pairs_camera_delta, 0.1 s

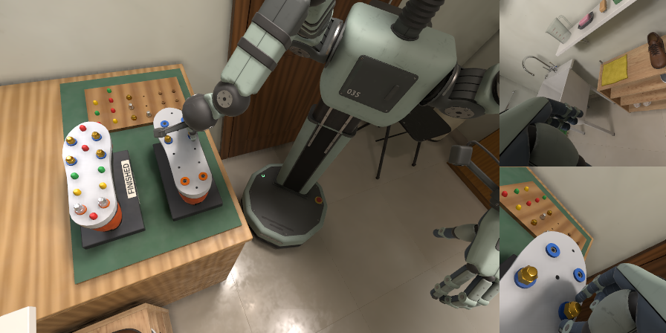R -155 -93 676, -15 52 84, -22 -85 48, 15, tips 12 20 104, 13 59 105, 5 37 62, -8 34 55. L 293 147 386, -15 51 84, 38 -76 53, 81, tips 13 10 103, 18 -89 104, 3 -89 105, -11 -90 102. Base. Camera 737, 15 -52 -84

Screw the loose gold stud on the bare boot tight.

R: position x=+0 y=+0 z=+0 rotation rx=+4.0 ry=-13.8 rz=-22.2 grip=-1 thumb thumb_x=+1 thumb_y=-1 thumb_z=+0 index index_x=+0 index_y=+0 index_z=+0 middle middle_x=+0 middle_y=+0 middle_z=+0 ring ring_x=+0 ring_y=+0 ring_z=+0 | L: position x=+0 y=+0 z=+0 | base forward=+0 left=+0 turn_left=+0.0
